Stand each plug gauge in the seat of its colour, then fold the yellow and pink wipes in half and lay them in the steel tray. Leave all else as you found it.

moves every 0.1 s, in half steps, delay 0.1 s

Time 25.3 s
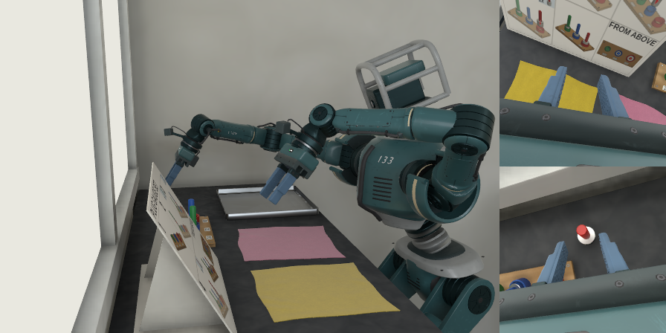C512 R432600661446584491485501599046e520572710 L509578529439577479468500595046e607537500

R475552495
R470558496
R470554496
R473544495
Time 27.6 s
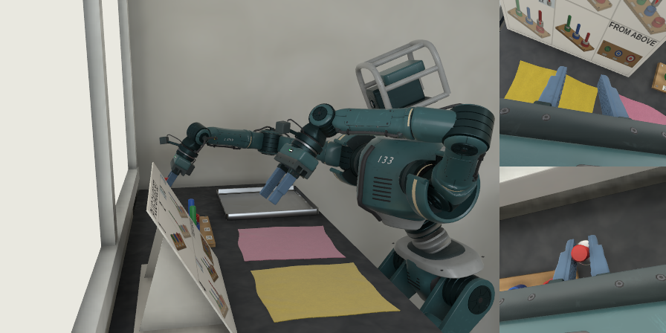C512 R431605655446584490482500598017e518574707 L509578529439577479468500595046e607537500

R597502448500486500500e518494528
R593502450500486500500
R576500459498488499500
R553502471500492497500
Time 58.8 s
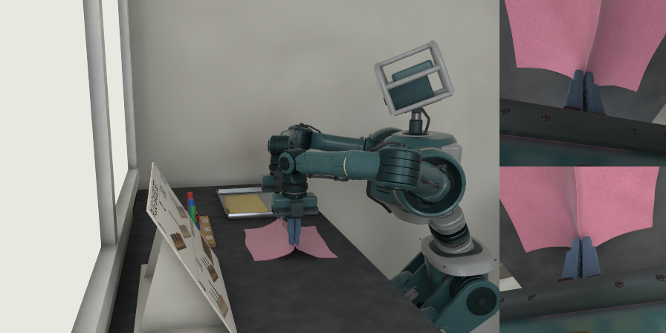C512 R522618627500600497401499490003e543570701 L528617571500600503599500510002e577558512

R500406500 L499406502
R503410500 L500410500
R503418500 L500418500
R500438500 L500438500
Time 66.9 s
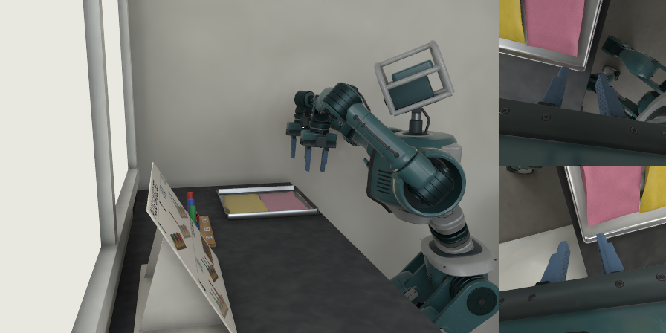C512 R545594726492600495401491485040e604576765 L553594670490600503599509514040e561531594

hold
hold
hold
hold
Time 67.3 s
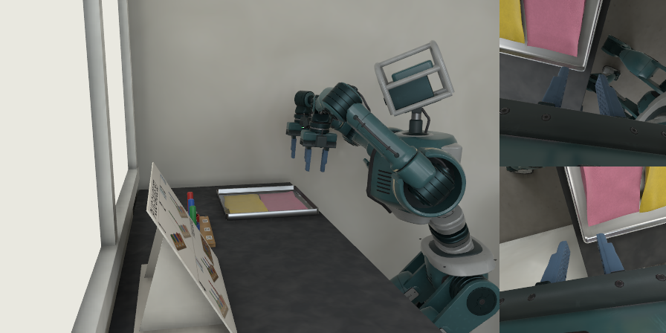C512 R545594726492600495401491485040e604576765 L553594670490600503599509514040e561531594

done
